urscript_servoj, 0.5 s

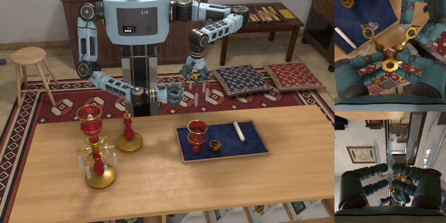R joints 29 9 -60 78 -57 38 -4, 406 203 218, -2 100 0, -100 -2 1, 6, tips 19 -11 108, 19 11 108, -19 11 108, -19 -11 108. L joints 90 73 -91 129 -88 88 -63, 370 251 262, -3 -3 -100, -48 -88 4, 21, tips 19 18 109, 19 -19 109, -19 -18 109, -19 18 109. Torso joints 734. Base. Camera 1660 -7 1118, -78 8 -62, 10 100 1
servoj([0.5113, 0.1547, -1.0401, 1.3698, -0.9933, 0.6549, -0.0750]) # right
rq_move(242) # right
set_thumb([0.019, -0.011, 0.108]) # right
set_index([0.019, 0.011, 0.108]) # right
set_middle([-0.019, 0.011, 0.108]) # right
set_ring([-0.019, -0.011, 0.108]) # right
servoj([1.5793, 1.2783, -1.5948, 2.2449, -1.5412, 1.5441, -1.1040]) # left
rq_move(207) # left
set_thumb([0.019, 0.018, 0.109]) # left
set_index([0.019, -0.019, 0.109]) # left
set_middle([-0.019, -0.018, 0.109]) # left
set_ring([-0.019, 0.018, 0.109]) # left
set_torso([0.734])
set_base([0.000, 0.000, 0.0000])

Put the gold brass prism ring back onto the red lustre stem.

servoj([0.4927, 0.1370, -1.0292, 1.3270, -0.9830, 0.6768, -0.1211]) # right
rq_move(255) # right
set_thumb([0.019, -0.009, 0.107]) # right
set_index([0.019, 0.008, 0.106]) # right
set_middle([-0.019, 0.008, 0.106]) # right
set_ring([-0.019, -0.008, 0.106]) # right
servoj([1.5806, 1.2780, -1.5937, 2.2451, -1.5396, 1.5462, -1.1034]) # left
rq_move(241) # left
set_thumb([0.019, 0.009, 0.103]) # left
set_index([0.020, -0.006, 0.101]) # left
set_middle([-0.018, -0.006, 0.101]) # left
set_ring([-0.018, 0.006, 0.101]) # left
set_base([0.000, 0.000, 0.0004])
